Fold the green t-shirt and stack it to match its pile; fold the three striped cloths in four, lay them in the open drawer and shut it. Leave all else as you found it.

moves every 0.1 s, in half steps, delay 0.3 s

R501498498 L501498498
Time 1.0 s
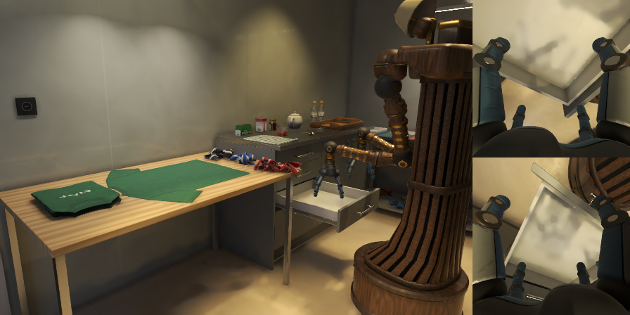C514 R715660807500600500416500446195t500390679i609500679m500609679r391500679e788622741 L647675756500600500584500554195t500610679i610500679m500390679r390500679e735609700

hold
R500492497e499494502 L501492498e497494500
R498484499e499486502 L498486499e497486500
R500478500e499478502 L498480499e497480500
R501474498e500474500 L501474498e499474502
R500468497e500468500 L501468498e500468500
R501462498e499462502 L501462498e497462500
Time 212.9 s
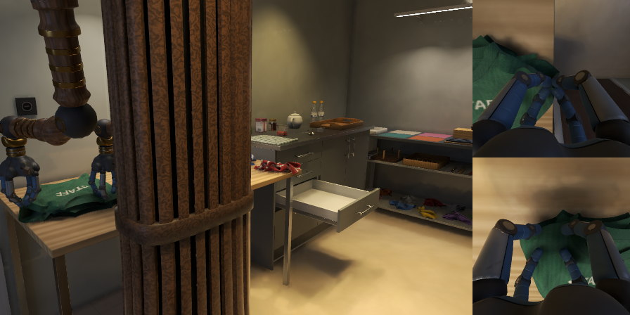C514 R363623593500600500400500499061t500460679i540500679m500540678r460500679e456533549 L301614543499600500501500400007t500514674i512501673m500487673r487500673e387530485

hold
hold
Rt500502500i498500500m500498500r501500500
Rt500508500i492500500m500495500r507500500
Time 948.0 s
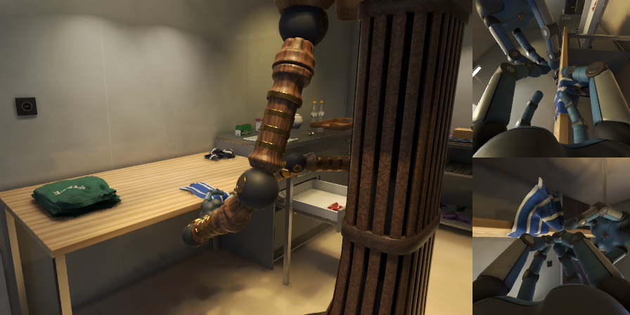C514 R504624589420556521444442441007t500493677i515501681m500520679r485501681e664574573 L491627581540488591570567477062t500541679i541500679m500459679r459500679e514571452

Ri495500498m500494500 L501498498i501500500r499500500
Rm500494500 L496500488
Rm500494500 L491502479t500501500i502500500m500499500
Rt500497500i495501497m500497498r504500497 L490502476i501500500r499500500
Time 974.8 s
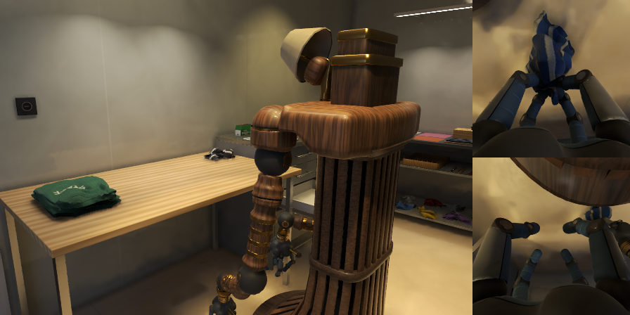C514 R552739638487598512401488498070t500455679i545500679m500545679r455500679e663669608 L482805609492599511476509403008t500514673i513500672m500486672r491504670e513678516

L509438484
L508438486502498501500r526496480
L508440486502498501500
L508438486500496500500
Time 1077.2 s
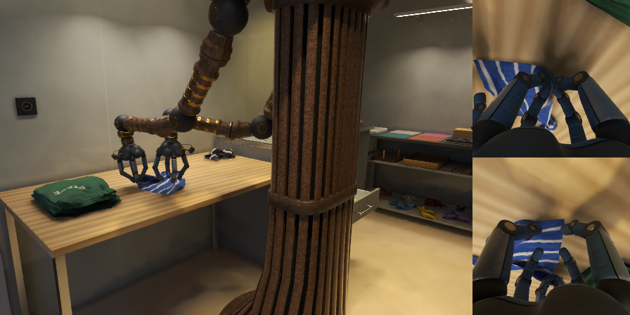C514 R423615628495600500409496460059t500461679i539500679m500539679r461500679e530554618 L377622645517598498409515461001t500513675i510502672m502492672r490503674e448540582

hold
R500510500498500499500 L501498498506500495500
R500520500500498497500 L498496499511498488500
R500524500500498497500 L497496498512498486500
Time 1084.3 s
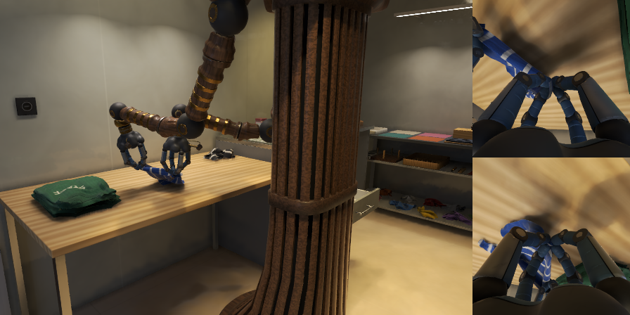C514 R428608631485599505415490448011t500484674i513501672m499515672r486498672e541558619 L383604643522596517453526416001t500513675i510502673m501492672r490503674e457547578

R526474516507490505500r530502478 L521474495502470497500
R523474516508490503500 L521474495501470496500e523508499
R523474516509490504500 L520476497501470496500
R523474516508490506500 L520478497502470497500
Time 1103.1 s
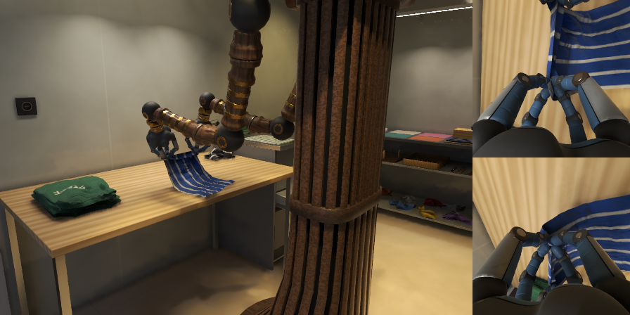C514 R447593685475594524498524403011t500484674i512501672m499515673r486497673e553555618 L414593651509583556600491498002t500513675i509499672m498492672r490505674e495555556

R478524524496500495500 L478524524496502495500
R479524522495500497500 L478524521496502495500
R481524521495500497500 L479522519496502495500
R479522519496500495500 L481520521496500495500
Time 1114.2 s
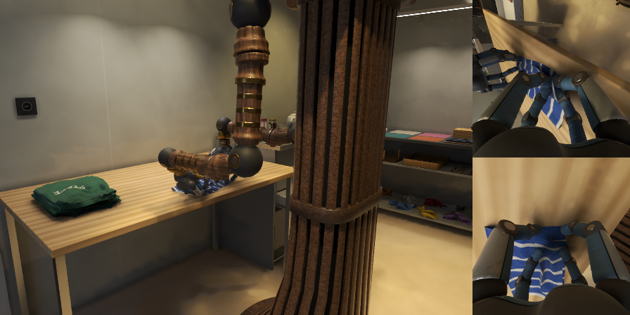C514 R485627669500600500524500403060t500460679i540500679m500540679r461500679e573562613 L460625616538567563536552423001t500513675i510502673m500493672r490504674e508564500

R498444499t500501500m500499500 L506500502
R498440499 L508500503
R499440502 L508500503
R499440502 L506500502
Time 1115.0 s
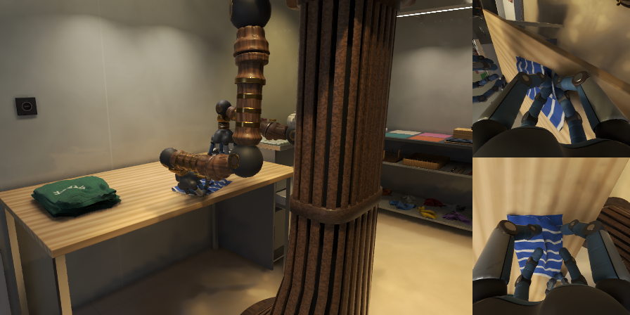C514 R484606670500600500524500403058t500461679i540500679m500539679r461500679e569561614 L461626617538567563536552423001t500513675i510502673m500493672r490504674e508564500

hold
hold
hold
L504498498
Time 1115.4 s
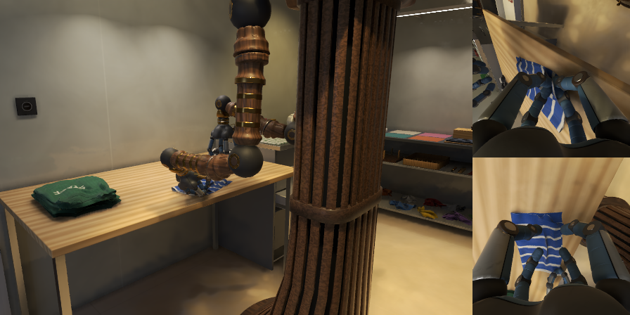C514 R484601670500600500524500403058t500461679i540500679m500539679r461500679e568560615 L461626618538567563536552423001t500513675i510502673m500493672r490504674e508564500

L506498495r533496473
L507496493t500483488i477498484m500520485r525496482
L506496495t500498498i496498498m500501499r505496496
L504496498t500508503i510498505m500486506r490496504
L502496497t500509503i512498506m500484507r488496504
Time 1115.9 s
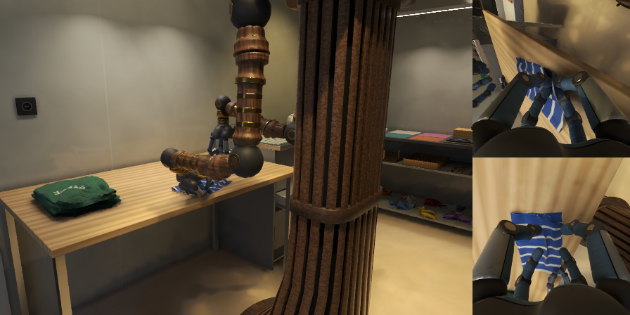C514 R484602670500600500524500403058t500461679i540500679m500539679r461500679e568560615 L462626617538567563536552423001t500513675i510502673m500493672r489504674e508564499

L502496497t500513503i516500506m500481506r485496504
L501496498t500506502i508500503m500491503r492499502
L501496498t500506501i507500501m500494501r493500501
L501496498t500501500i502500500m500499500r498501500
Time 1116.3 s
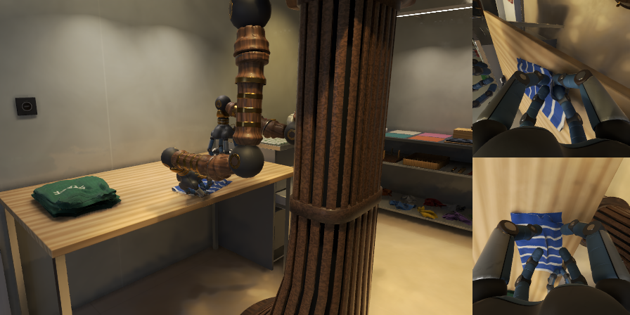C514 R484602670500600500524500403058t500461679i540500679m500539679r461500679e568560615 L462625616538567563536552423021t500521678i519500677m500480678r480500678e508563498

L501496498t500505500i505500500m500496500r495501500
L501496496t500501500i502500500m500499500r499500500
L501496496t500506500i506500500m500494500r494500500
L501496496t500501500i502500500m500498500r498500500
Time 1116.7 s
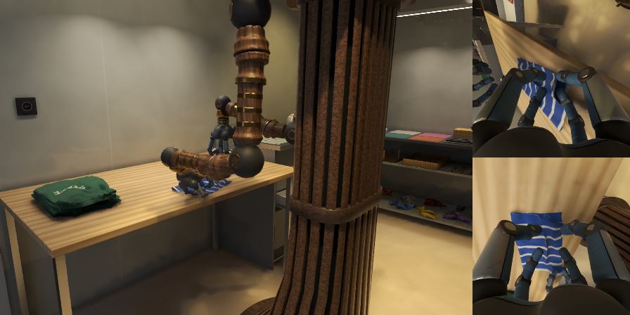C514 R484602670500600500524500403058t500461679i540500679m500539679r461500679e568560615 L462625616538567563536552423035t500528679i527500679m500473679r473500679e508563498

L495494489t500504500i505500500m500495500r495500500
L490492483t500501500i502500500m500498500r498500500
L488492479t500503500i503500500m500497500r497500500
L488494479
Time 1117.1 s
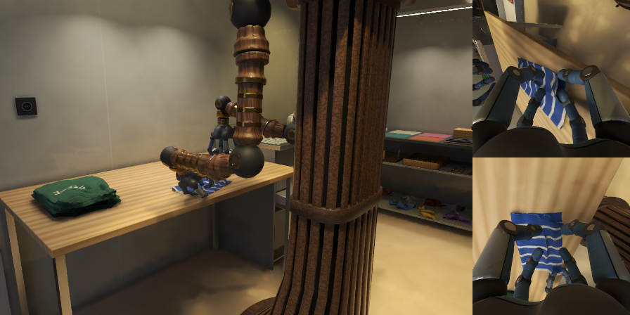C514 R484602670500600500524500403058t500461679i540500679m500539679r461500679e568560615 L462624615538567563536552423043t500532679i532500679m500469679r468500679e509563497

L487494481m500498500r498500500
L487492481t500502500i502500500
L487492481
L488490479m500498500r499500500
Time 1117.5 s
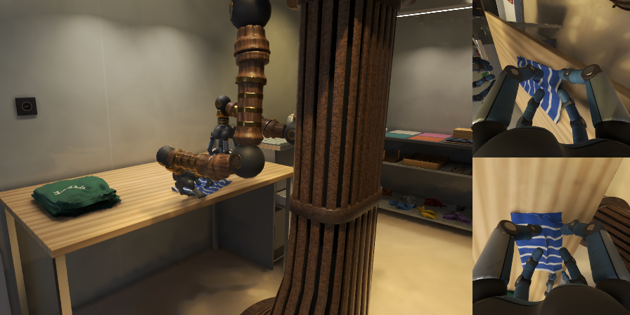C514 R484602670500600500524500403058t500461679i540500679m500539679r461500679e568560615 L459623611538567563536552423049t500534679i534500679m500466679r466500679e509563496

L484476484491500506500r499500500
L478460489482500512500t500501500i501500500r498500500
L476452493478500514500
L477452491478500514500t500502500i502500500m500499500r498500500
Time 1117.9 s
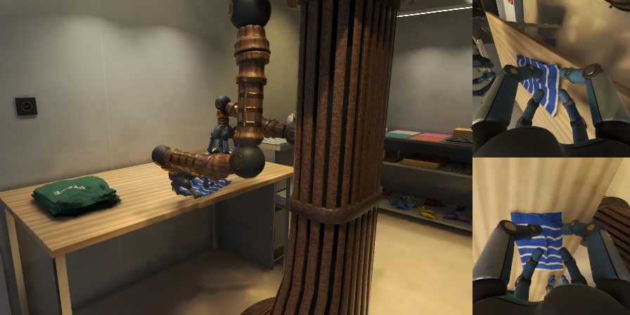C514 R484602670500600500524500403058t500461679i540500679m500539679r461500679e568560615 L455621606538568563536552422052t500536679i536500679m500464679r464500679e509563496

L477452491478500514500
L477452491476502513500m500498500
L477452491475502514500i501500500r499500500
L479454495478500514500
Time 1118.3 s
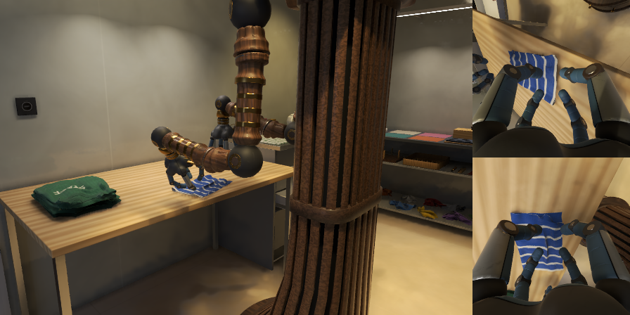C514 R484602670500600500524500403058t500461679i540500679m500539679r461500679e568560615 L449611603530581551531542415055t500537679i537500679m500463679r463500679e508564499

L490472497487500508500
L498490499
hold
L501498498
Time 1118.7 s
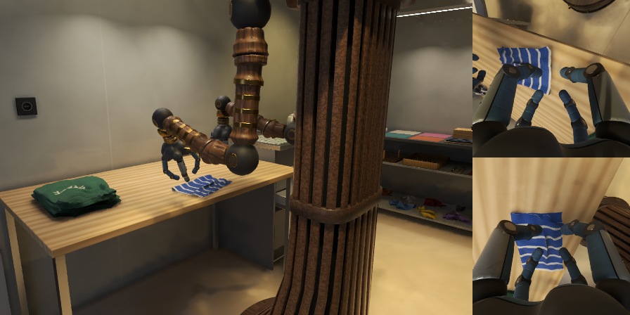C514 R484602670500600500524500403058t500461679i540500679m500539679r461500679e568560615 L444602601522590537527531409057t500538679i538500679m500461679r462500679e505564508

R501498498500502500500 L500498500
R499498494500514500500 L495496504498506503500
R495498489499526502500 L488496506495514507500
R494498488499532502500 L484496508494516508500
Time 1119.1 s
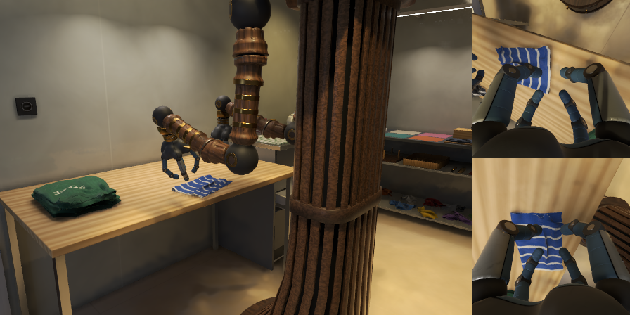C514 R484601670500600500523500403058t500461679i540500679m500539679r461500679e568560615 L444601601522591536527530409057t500538679i538500679m500461679r461500679e505564510

R495498489500534500500 L483494510494516508500
R495498489500532500500 L484492508491516509500
R495498487500532500500 L484494506491514509500
R495498487500532500500 L484494508494514508500
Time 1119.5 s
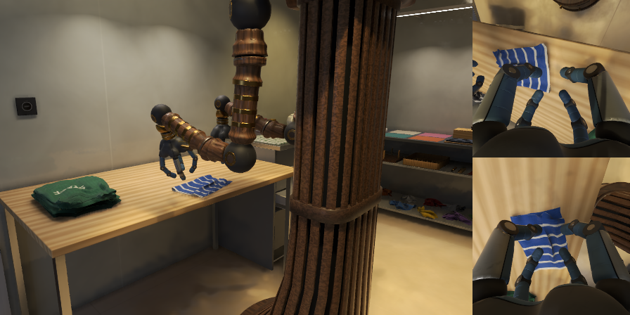C514 R483601668500600500503500400058t500461679i540500679m500539679r461500679e568560615 L440601603521593531517528405057t500538679i538500679m500461679r461500679e504564516

R496498488500532500500 L484494508494516508500
R495496489500532500500 L484494508494516508500
R494498488500532500500 L484494508494516508500
R495498487500532500500 L485494507494516508500
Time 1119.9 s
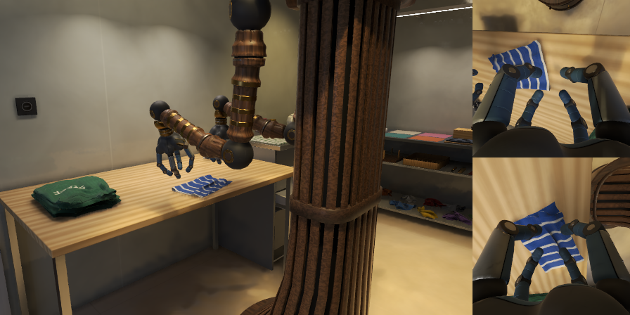C514 R481601665500600500478500402058t500461679i540500679m500539679r461500679e567560614 L436600604519595524504524403057t500538679i538500679m500461679r461500679e502564525

R496498488500532500500 L484494508493516510500
R495498489500532500500e491498491 L484496508493514510500
R494498488500532500500 L485494507494514508500e497492535
R495498487500532500500 L485494507494516508500
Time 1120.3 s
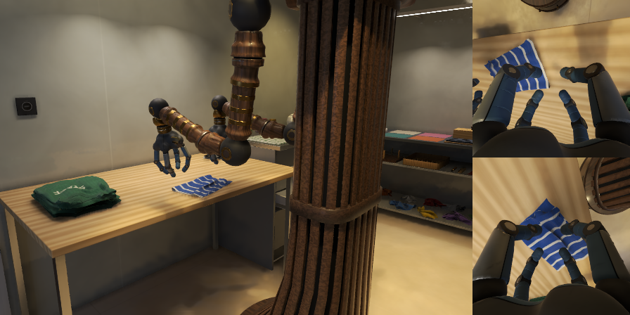C514 R480601663500600500457500410058t500461679i540500679m500539679r461500679e567560613 L433599606517597519492520402057t500538679i538500679m500461679r461500679e500563532

R496498488500532500500 L486494510494516508500
R495496489500532500500 L483494507494514508500
R494496488500532500500 L484494508494516508500
R495498487499532502500 L485496507494516508500
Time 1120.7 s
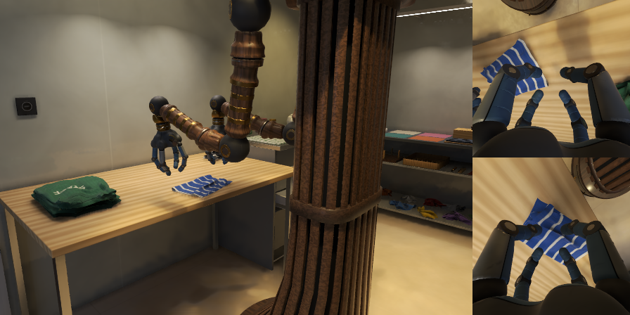C514 R478601660500600500435500424058t500461679i540500679m500539679r461500679e566560611 L429598607512598512478515403057t500538679i538500679m500461679r461500679e499561539

R495498487499532502500 L484494508494516508500
R495498489500532500500 L484494508493516510500
R495498489500532500500 L485494507495514511500
R494498488500532500500 L485494507496514509500
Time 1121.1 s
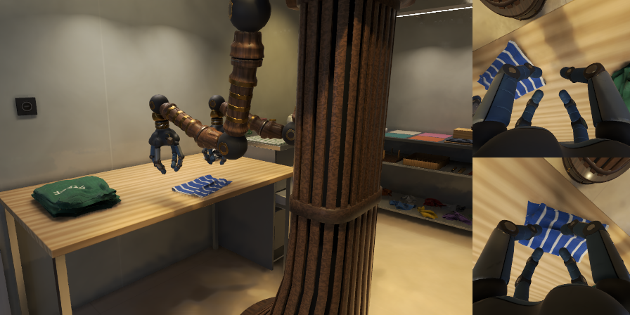C514 R477601657500600500416500445058t500461679i540500679m500539679r461500679e565560610 L424597609507600506465508407057t500538679i538500679m500461679r461500679e497560544

R495498487500532500500 L485494507495516507500
R493500483500532500500 L489498509497518505500
R491502479500532500500 L494502508499518502500
R492502477500532500500 L496502509500520500500
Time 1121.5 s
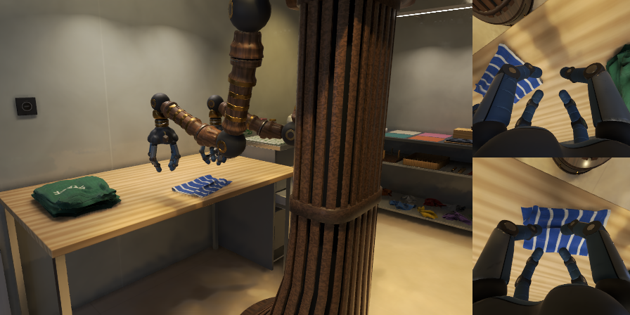C514 R475600655500600500405500468058t500461679i540500679m500539679r461500679e564560610 L420596611501600501453501412057t500538679i538500679m500461679r461500679e496559547

R492502477499532502500 L496502509502520501500
R490502476499532502500 L494502508502520501500
R492502477500532500500 L494502508500520500500
R492502477500532500500 L496502509500518500500
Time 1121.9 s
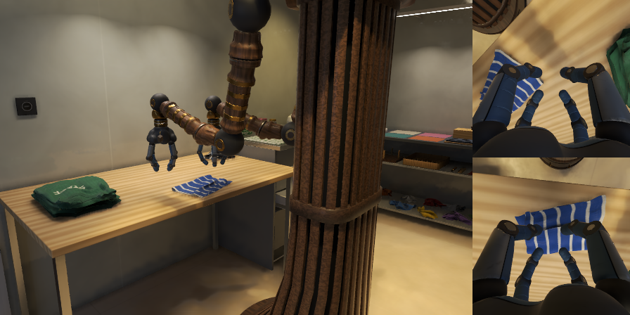C514 R473601651500600500400500493058t500461679i540500679m500539679r461500679e564560608 L417597613500600500440500420057t500538679i538500679m500461679r461500679e494558550

R492502477500532500500 L496504509500518500500
R491502479500532500500 L496502509500520500500
R491502479499530502500 L494500508500520503500
R492502477499530502500 L494502508500520503500
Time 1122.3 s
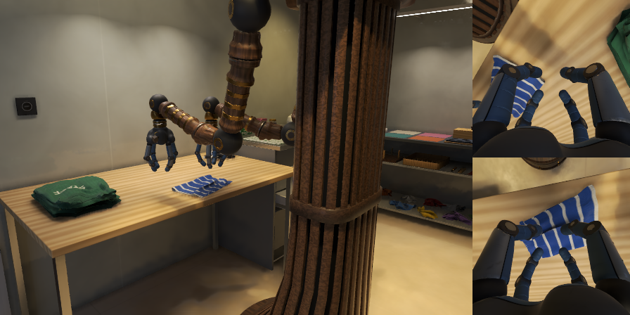C514 R470602645500600500402500519058t500461679i540500679m500539679r461500679e563560607 L416598615500600500429500429057t500538679i538500679m500461679r461500679e493557551

R493502475500532500500 L496502509500520500500
R492502477500532500500 L495502511500520500500
R491504479500532500500 L494502508500518500500
R490504476500532500500 L496504509500518500500
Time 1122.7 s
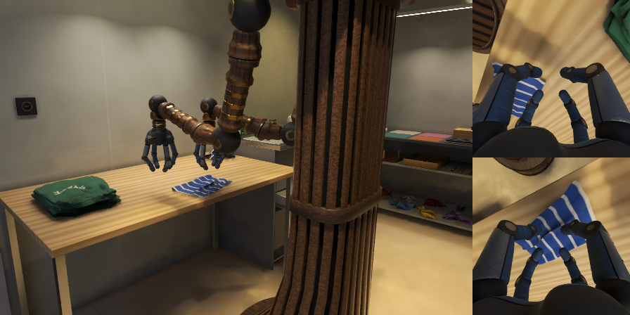C514 R468603641500600500408500539058t500461679i540500679m500539679r461500679e563560606 L414599617500600500420499440057t500538679i538500679m500461679r461500679e492556552

R492502477499532502500 L496502509502520501500
R492502477499532502500 L494500508502520501500
R493502475500532500500 L494502508500520500500
R492502477500532500500 L496502509500520500500
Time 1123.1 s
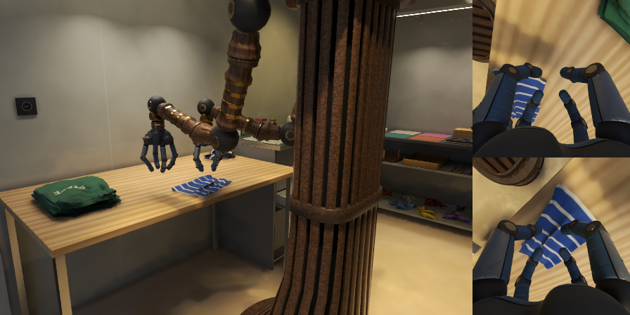C514 R466604636500600500421500561058t500461679i540500679m500539679r461500679e562559604 L413600620500600499412500453057t500538679i538500679m500461679r461500679e490555554

R492504477500530500500 L496502509500520500500
R492502477500532500500 L496502509500518500500
R493506478500532503500e492498487 L496504509502518501500e497494515
R492524477500530503500 L502514511e501496513
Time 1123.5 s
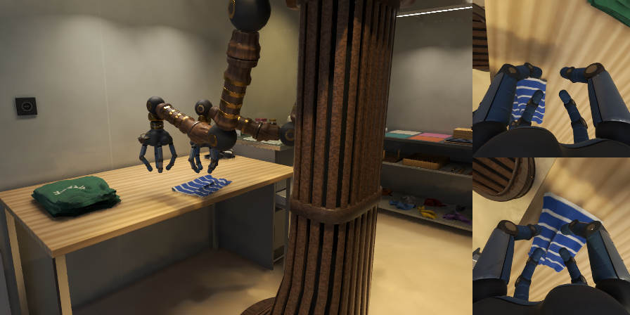C514 R463605630500600500442500581058t500461679i540500679m500539679r461500679e561559603 L411601622500600500405500469057t500538679i538500679m500461679r461500679e488554555

R491544474500530500500 L510526514
R491554474500532500500 L510530517
R492550477499528502500 L508528516
R496530485499516502500 L506516509
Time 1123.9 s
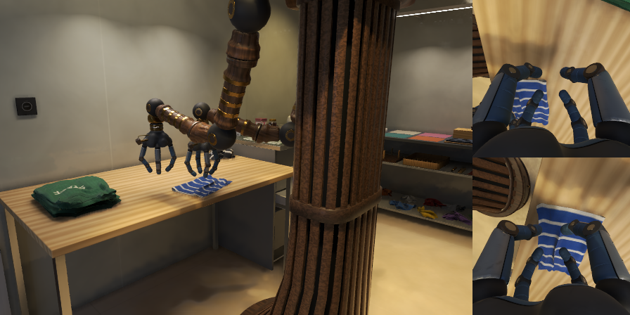C514 R461609625500600500463500593058t500461679i540500679m500539679r461500679e560559600 L410604624500600500402500479057t500538679i538500679m500461679r461500679e487553557

hold
L504498498
hold
L503498500
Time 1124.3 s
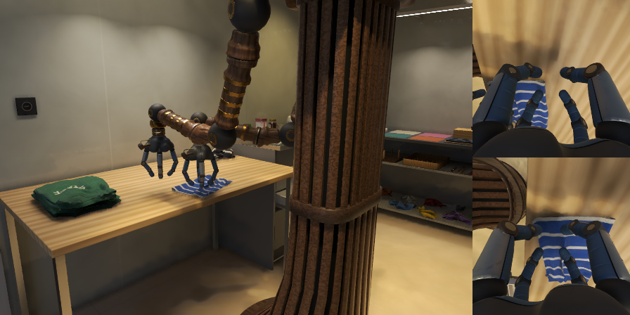C514 R459618621500600500480500598058t500461679i540500679m500539679r461500679e560559599 L411609627500600500402500479057t500538679i538500679m500461679r461500679e488553557

hold
R501508498
R501522496
R502532494
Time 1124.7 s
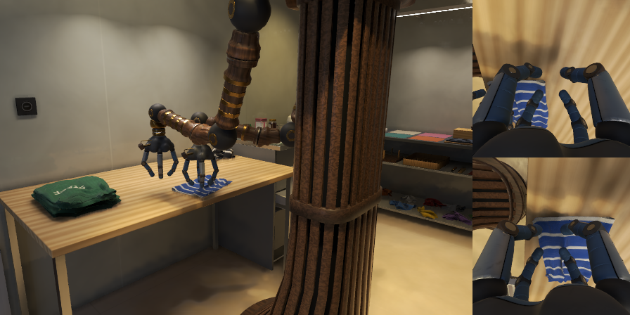C514 R459618621500600500479500598058t500461679i540500679m500539679r461500679e561559599 L411609627500600500402500479057t500538679i538500679m500461679r461500679e488554557

R500536493
R502530494
R502518497
R503512500
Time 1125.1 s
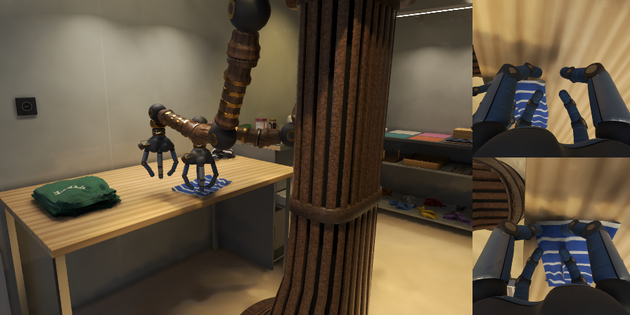C514 R459623620500600500479500598058t500461679i540500679m500539679r461500679e561559599 L411609627500600500402500479057t500538679i538500679m500461679r461500679e488554557

R502512501
R503510500
hold
hold
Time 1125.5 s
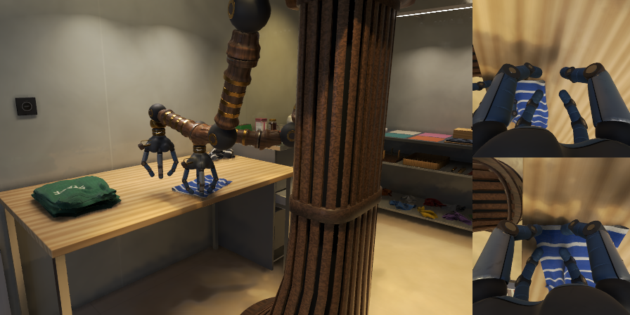C514 R459628620500600500479500598058t500461679i540500679m500539679r461500679e561559599 L411609627500600500402500479057t500538679i538500679m500461679r461500679e488554557

hold
R502502501
R502506501
R503506500
hold
Rt500499500
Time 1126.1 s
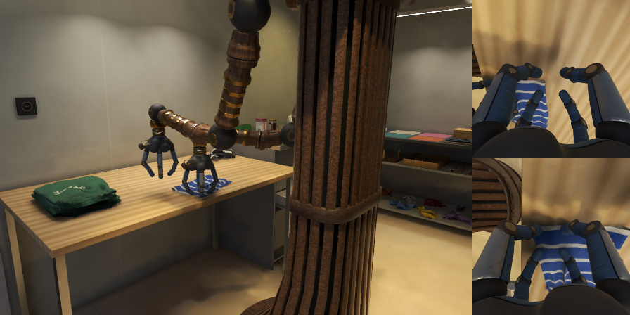C514 R459629620500600500479500598058t500461679i539500679m500539679r461500679e561559599 L411609627500600500402500479057t500538679i538500679m500461679r461500679e488554557

Ri499500500r500499500
Rt500503500i497500500m500497500r503500500
Rt500505500i492500500m500495500r508500500
Ri495500500m500495500r510500500
Rt500505500i495500500m500495500r504500500
